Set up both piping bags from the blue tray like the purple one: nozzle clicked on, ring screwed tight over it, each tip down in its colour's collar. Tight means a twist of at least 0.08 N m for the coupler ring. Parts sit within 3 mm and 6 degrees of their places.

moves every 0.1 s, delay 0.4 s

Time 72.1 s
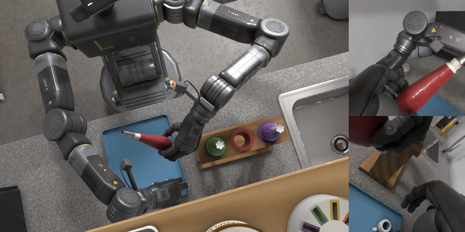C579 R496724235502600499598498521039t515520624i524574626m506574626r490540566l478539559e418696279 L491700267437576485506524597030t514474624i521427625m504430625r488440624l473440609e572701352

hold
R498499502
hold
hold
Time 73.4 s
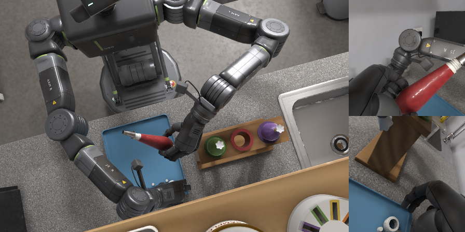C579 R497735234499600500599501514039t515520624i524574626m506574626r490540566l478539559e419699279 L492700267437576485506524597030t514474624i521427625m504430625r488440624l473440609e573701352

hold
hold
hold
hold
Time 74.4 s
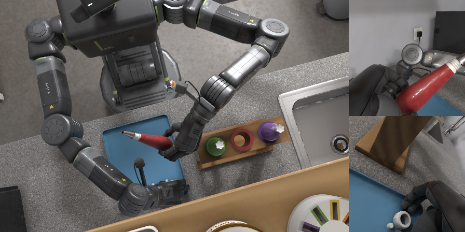C579 R497744234500600500599500510039t515520624i524574626m506574626r490540566l478539559e413705277 L492700267437576485506524597030t514474624i521427625m504430625r488440624l473440609e573701352

R499499501500501500500t500505500i500494500m500494500
Rm500494500
Rt499504500i500494500m500494500
Rt499504500i500494500m500494500
Rt500504500i500494500m500494500
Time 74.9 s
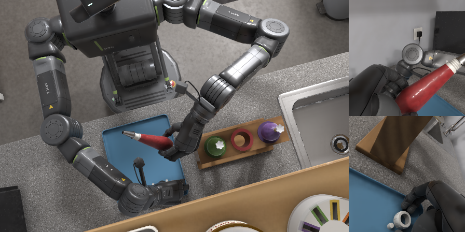C579 R497744234500600500599500510034t516522624i524572626m506572626r490540566l478539559e413705277 L492700267437576485506524597030t514474624i521427625m504430625r488440624l473440609e573701352

Rt500502500i500498500m500498499
R498497501t501507498i499498499m500497498r500500499
R498490502t501513496i499496498m500495497r500500497l501500497
R498480502t501514496i499494498
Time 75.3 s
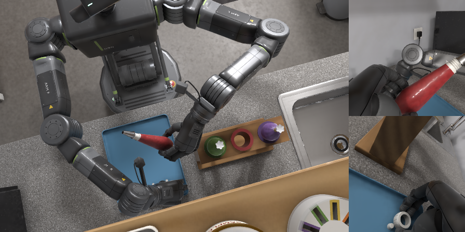C579 R497744234500600500600500509024t515525625i524565626m506564626r490540566l478539559e413705277 L491700267437576485506524597030t514474624i521427625m504430625r488440624l473440609e573701352

R497466503500500499500i499493498m500493498r500500497
R494456505498498497500r500500497l500500498
R490459507492488496500r500500497l500500498
R486468507484476495500r500500497l500501498
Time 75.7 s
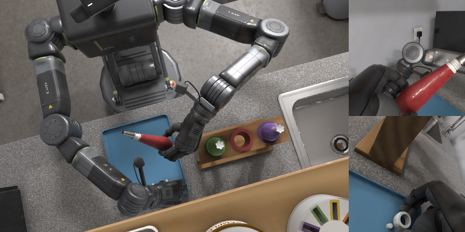C579 R497742234500600500600500509022t515527624i524565625m506564625r490540564l479539557e413704277 L492700267437576485506524597030t514474624i521427625m504430625r488440624l473440609e573701352

R484479504477464496500
R484485501473458497500r500501497l500501498
R482486502470455498500
R478484504467456499500
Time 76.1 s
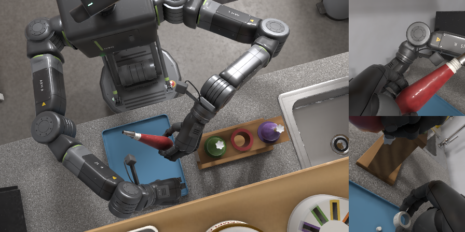C579 R494725236506599490596497526022t515527624i524564625m506564626r490540560l479540554e408696276 L491700267437576485506524597030t514474624i521427625m504430625r488440624l473440609e573701352

R476482505465458499500r499501499l500501498
R475481505463459500500
R476481505462461500500
R476481506460462500500r500502499
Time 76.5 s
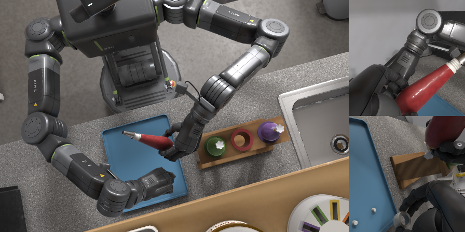C579 R487719235527587459564516575022t515527624i524564625m506564626r490541557l478541552e401695275 L492700267437576485506524597030t514474624i521427625m504430625r488440624l473440609e573701352

R476480507459463500500
R476479507458464501500
R478478508458465501500
R479478510457467502500
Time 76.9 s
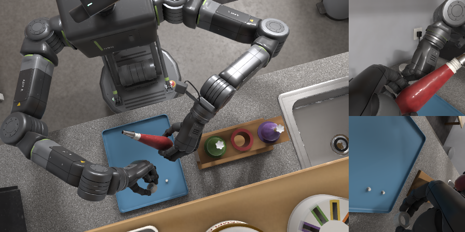C579 R479710236557558442520559578022t515527624i524564625m506564626r490542556l478542551e386694275 L491700267437576485506524597030t514474624i521427625m504430625r488440624l473440609e573701352

R480477511456468503500
R482476513455469505500
R483476514454471506500
R484475515452473506500
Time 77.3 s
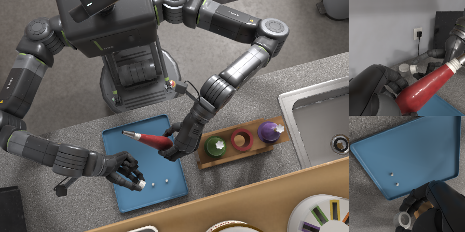C579 R472702239582528450492592539022t515527624i524564625m506564626r490543556l478542551e373696277 L491700267437576485506524597030t514474624i521427625m504430625r488440624l473440609e573701352

R486476517452476506500
R488476519450477506500
R489476520449478507500e473508516
R490476520449479507500e476506516
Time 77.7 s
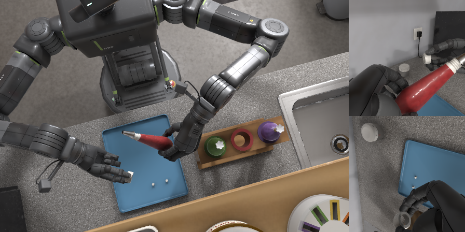C579 R464690245598508482486591462022t515527624i524564625m506564626r490543556l478542551e355700282 L491700267437576485506524597030t514474624i521427625m504430625r488440624l473440609e573701352

R491478521450480507500e480505515
R492479522449480508500
R493479523448480510500
R494479523449482511500
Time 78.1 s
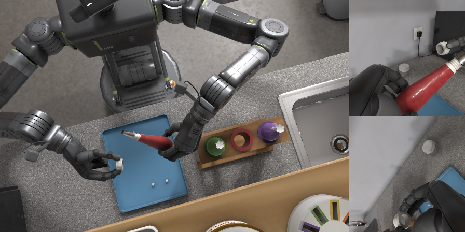C579 R460682253599510505499550413022t515527624i524564625m506564626r490543556l478542551e347702287 L491700267437576485506524597030t514474624i521427625m504430625r488440624l473440609e573701352

R495480523450483513500
R496482523449485516500
R499485522450487518500
R502490520452489520500
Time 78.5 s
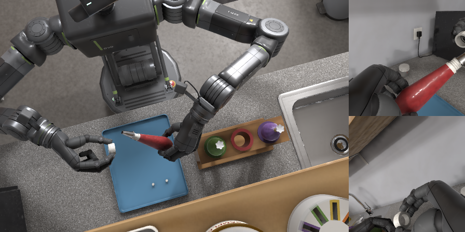C579 R456673263592533518528473408022t515527624i524564625m506564626r490543556l478542551e338704293 L491700267437576485506524597030t514474624i521427625m504430625r488440624l473440609e572701352

R508496517459493516500e508490494
R513502513470497509500
R514507508484499504500
R513509502494500501500
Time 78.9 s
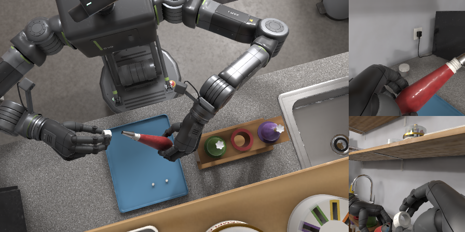C579 R454669270581558505551434445022t515527624i524564625m506564626r490543556l478542551e339703292 L491700267437576485506524597030t514474624i521427625m504430625r488440624l473440609e572701352

hold
R503502500
hold
hold
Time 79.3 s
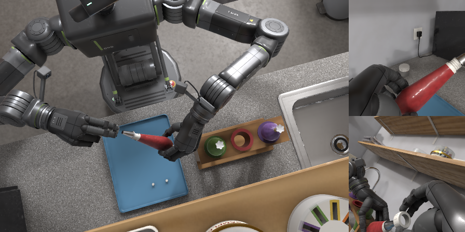C579 R460671273574566484561425474022t515527624i524564625m506564626r490543556l478542551e343700290 L491700267437576485506524597030t514474624i521427625m504430625r488440624l473440609e572701351

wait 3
R500499501
hold
hold
R505504501
R510509500
R515513498499500500500
R517514497
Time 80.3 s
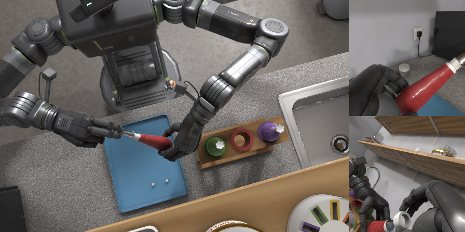C579 R461672273574565485561425474022t515527624i524564625m506564626r490543556l478542551e344700289 L491700267437576485506524597030t514474624i521427625m504430625r488440624l473440609e572701351

R515512498
R511509499
R507506499
R504504500
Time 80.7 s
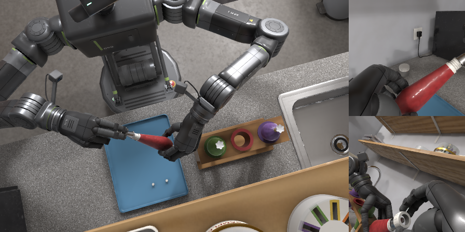C579 R465676272574565484561425474022t515527624i524564625m506564626r490543556l478542551e347702287 L491700267437576485506524597030t514474624i521427625m504430625r488440624l473440609e572701351

R502502500
hold
hold
R500500501506505499500
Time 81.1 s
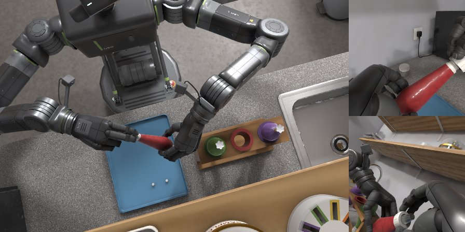C579 R469680272574565484561425474022t515527624i524564625m506564626r490543556l478542551e349703285 L491700267437576485506524597030t514474624i521427625m504430625r487440624l473440609e572701352

R500500502513512497500
R500500502524521495500e515503491
R500499501533529492500
R501499500539534490500
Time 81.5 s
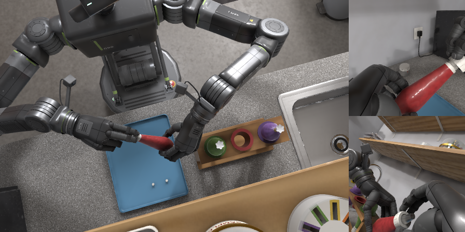C579 R470680271574565484560425473022t515527624i524564625m506564626r490543556l478542551e350703285 L492700267437576485506524597030t514474624i521427625m504430625r487440624l473440609e573701352

R501499501541537490500
R501500502543539490500
R500500502544539490500e545462493
R500500501544540490500e540457499
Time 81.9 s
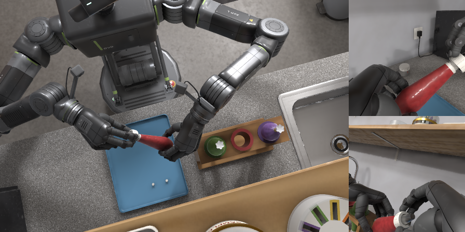C579 R470680271574565485534443425022t515527624i524564625m506564626r490543556l478542551e358701281 L491700267437576485506524597030t514474624i521427625m504430625r487440624l473440609e573701352

R500500501544539490500e528449510
R500500502543539490500e516445518
R499500502544539490500e511447523
R499499501544539490500e510453524
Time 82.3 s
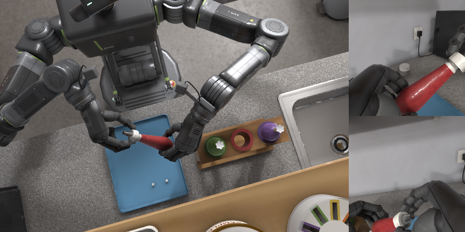C579 R470680271575565484480499402022t515527624i524564625m506564626r490543556l478542551e375687278 L492700267437576485506524597030t514474624i521427625m504430625r487440624l473440609e573701352

R499500501544539490500e511468518
R499499501545539489500e513483509
R500500501545539488500
R500500500544538489500
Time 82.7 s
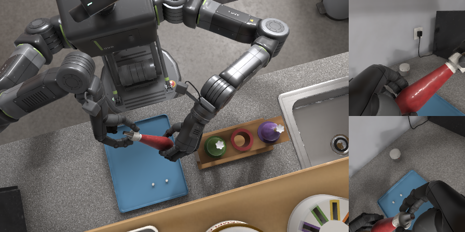C579 R470680271574565484442550435022t515527624i524564625m506564626r490543556l478542551e379670284 L492700267437576485506524597030t514474624i521427625m504430625r487440624l473440609e573701352

R500500501544538489500
R500499501544538489500
R499499501544539489500e488518491
R499500501544539488500
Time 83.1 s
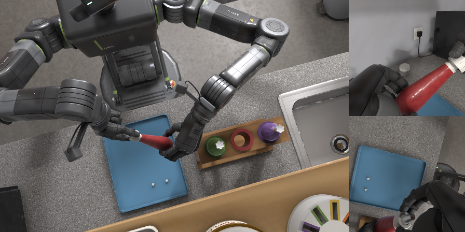C579 R470680271574565483436576512022t515527624i524564625m506564626r490543556l478542551e383662289 L492700267437576485506524597030t514474624i521427625m504430625r487440624l473440609e572701352

R499500501544539488500
R499499501544538488500
R499499500544538489500
R500499501544539489500
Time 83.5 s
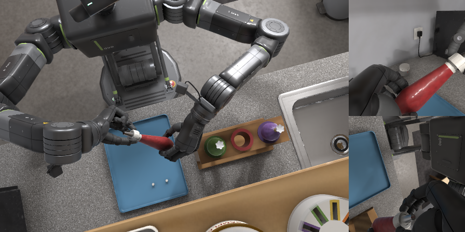C579 R470680271574565483479546586022t515527624i524564625m506564626r490543556l478542551e380670284 L492700267437576485506524597030t514474624i521427625m504430625r487440624l473440609e573701352

R500500501544539488500
R499500501544539488500
R499500501544539488500
R500500501543537489500
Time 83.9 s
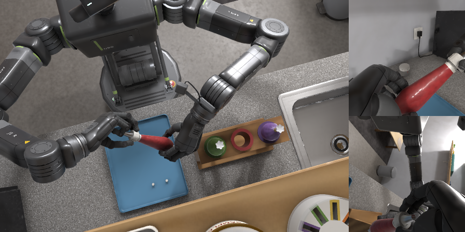C579 R470680271573566483527494596022t515527624i524564625m506564626r490543556l478542551e369678283 L492700267437576485506524597030t514474624i521427625m504430625r487440624l473440609e573701352

R501500501540535489500
R501500502537533490500
R501500502535531491500m499493497
R501499502534530491500e508435544
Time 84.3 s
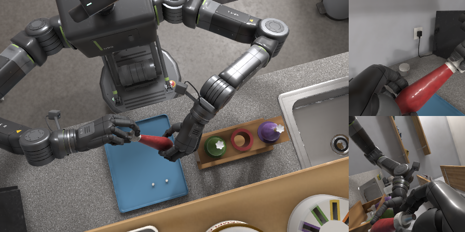C579 R470680271574566484564440547022t515527624i524564625m506564626r490543556l478542551e352684288 L491700267437576485506524597030t514474624i521427625m504430625r487440624l473440609e573701352

R500500500529527493500
R499501499523523495500
R499501499520519496500
R499500500520518495500e518472524
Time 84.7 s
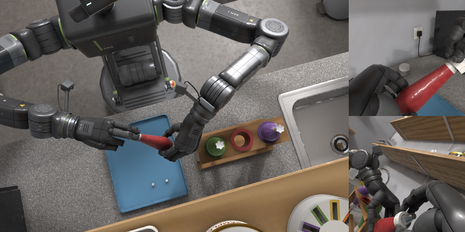C579 R470680272574565485562424480022t515527624i524564625m506564625r490543556l478542551e344670301 L491700267437576485506524597030t513474624i521427625m504430625r487439624l473440609e573701352

R499500500517515496500e512484514
R500500501510509498500
R500500501
hold
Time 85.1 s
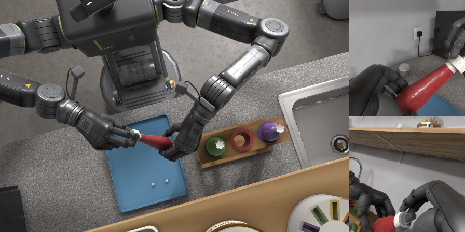C579 R470680271574565484542436436022t515527624i524564625m505564625r490543556l478542551e352648318 L491700267437576485506524597030t514474624i521427625m504430625r487440624l473440609e572701351

hold
R500500502500501500500t501511498i500495499m500495498e500502498
Rt500504499i500498499m500498499e499503496
R500500501t500499500i500501500m500501500
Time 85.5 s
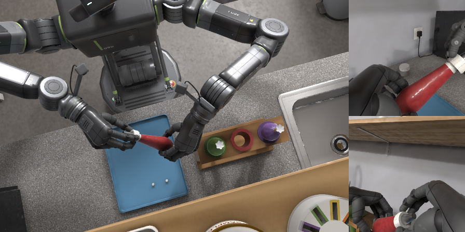C579 R470680271574565484536441428022t515527624i524564625m505564625r490543556l478542551e353646320 L492700267437576485506524597030t514474624i521427625m504430625r487440624l473440609e572701351

R500500501497497501500t500499500e495508490
R501500502484485504500t500499500i500502500m500502500e482532471
R500499501469472507500t500498500i500503500m500502500
R498499499461465509500t500496500i500505500m500505500
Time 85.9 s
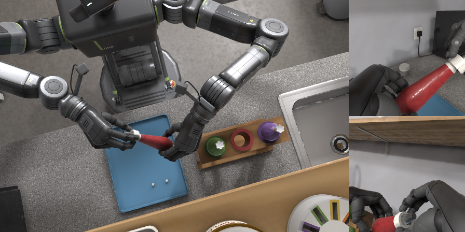C579 R470680271574565483535441427024t515526624i524564625m505564625r490543556l478542551e353647319 L491700267437576485506524597030t514474624i521427625m504430625r487440624l473440609e572701351

R497498500458463510500t500494500i500507500m500509500r500499502l500499501
R498499501458464510500m501507500r500498506l501498506
R498499501458463509500t500498500m501503500r500499504l500498504
R499499501459463510500r500497504l501498504
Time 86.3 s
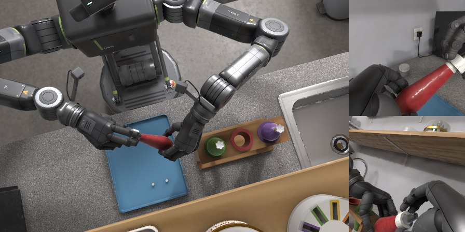C579 R471681272574566484559426468029t515523624i524568625m505567625r490543556l478542551e346662306 L491700267437576485506524597030t514474624i521427625m504430625r487440624l473440609e572701351

R499499500459463510500r500498504l501499503
R500499501459463510500
R500499502459463510500e539488485
R500498502459463510500r500501501l500500501
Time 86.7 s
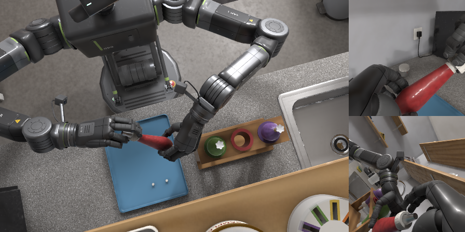C579 R470681271574565483566434535039t515519624i524573625m506574625r490541561l478539555e347674296 L491700267437576485506524597030t514474624i521427625m504430625r487440624l473440609e572701351

R500498503459464510500r500501501l500500501
R500499502459464511500r500501501l500500501
R499499502459464511500
R499499502459464511500r500500501e531475508
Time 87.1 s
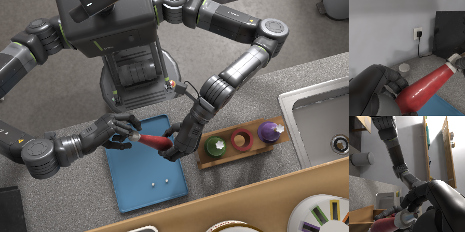C579 R470681271575565483531488594039t515519624i524573625m506574625r490539565l479539558e364673287 L491700267437576485506524597030t514474624i521427625m504430625r487440624l473440609e572701352

R499499502458464511500
R499498502458464511500e518476514
R499498501459464511500
R499499501459464511500
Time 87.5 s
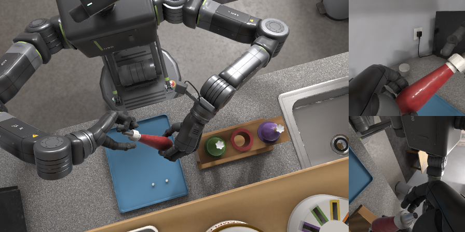C579 R470681271575565484480545587039t515519624i524573625m506574625r490540566l479539559e378665288 L491700267437576485506524597030t514474624i521427625m504430625r487440624l473440609e573701352

R499499501459463510500
R498499501459464510500
R498498501459464510500
R498498501458464510500
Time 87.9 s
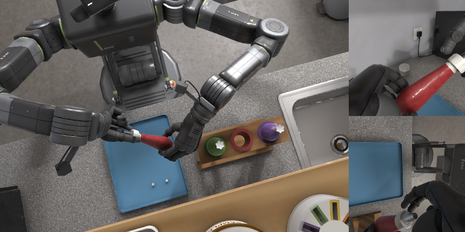C579 R471681271574565484440575527039t515519624i524573625m506574625r490540566l479539559e383657293 L492700267437576485506524597030t514474624i521427625m504430625r487440624l473440609e573701352

R499499501459464510500
R499499501459464510500
R498499501459464510500
R498499501459464510500
